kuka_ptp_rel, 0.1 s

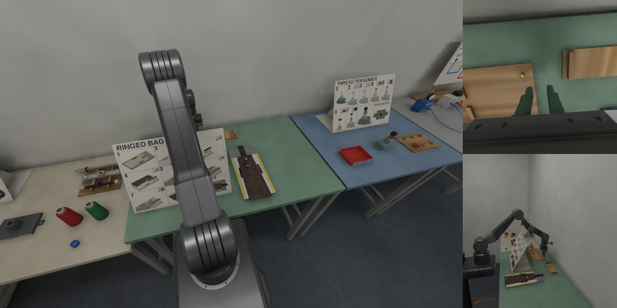R joints -6 58 64 0 58 5, 681 1 73, 0 0 -100, 2 -100 0, 25. Torso joints 529. Base. Head -14 47. Camera -90 -19 721, 66 -16 -73, -24 -97 0

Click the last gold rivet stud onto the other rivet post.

PTP_REL {A1 -0.76, A2 1.00, A3 -1.10, A4 0.00, A5 0.10, A6 0.76}
